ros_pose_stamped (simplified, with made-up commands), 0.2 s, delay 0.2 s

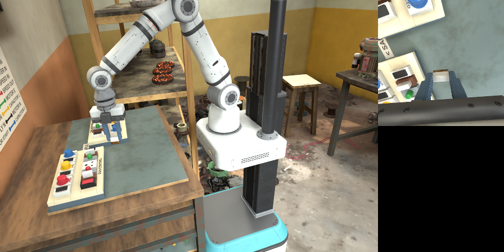R 542 96 108, -1 0 -100, -97 23 1, 30. Base. Camera 485 962 566, -23 -85 -47, -95 30 -7
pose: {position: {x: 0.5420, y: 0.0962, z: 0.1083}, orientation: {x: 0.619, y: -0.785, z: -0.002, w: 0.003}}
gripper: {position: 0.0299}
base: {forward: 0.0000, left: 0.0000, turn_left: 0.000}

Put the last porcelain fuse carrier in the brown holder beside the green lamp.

pose: {position: {x: 0.5829, y: -0.0064, z: 0.1077}, orientation: {x: 0.666, y: -0.746, z: 0.000, w: 0.003}}
gripper: {position: 0.0201}
base: {forward: 0.0002, left: 0.0000, turn_left: 0.000}
